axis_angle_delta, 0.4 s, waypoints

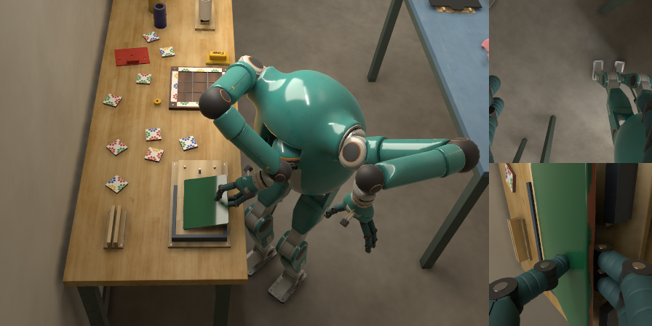R 391 -34 68, 56 -55 -62, -44 43 -78, 1, tips 0 -8 143, 12 10 146, -12 10 146. L 298 378 240, 0 0 -100, 0 -100 0, 126, tips 0 75 145, 12 -74 147, -12 -74 147. Base. Camera 1173 663 1518, -51 -39 -77, -68 73 7

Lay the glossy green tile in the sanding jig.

right position: 1.6 -0.7 -0.6; rotation: -0.82 -0.56 -0.07 1.2; gripper: 0.0; thumb: 0.0 2.2 -1.2; index: 0.0 -2.2 -1.2; middle: 0.0 -2.1 -1.1
left position: 0.0 0.0 0.0
base: 0.0 0.0 0.0
